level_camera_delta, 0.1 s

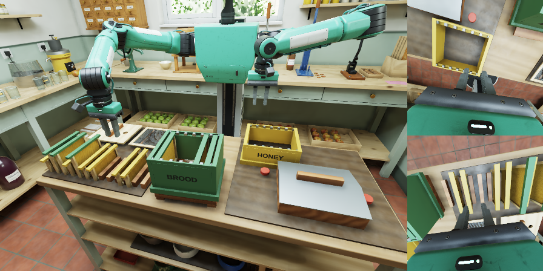R -360 383 660, 0 100 0, -97 0 25, 30. L 218 326 779, 0 100 0, -98 0 20, 30. Camera 587, -2 52 85, 100 4 0

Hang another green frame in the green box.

R452508514500501500500 L500500500
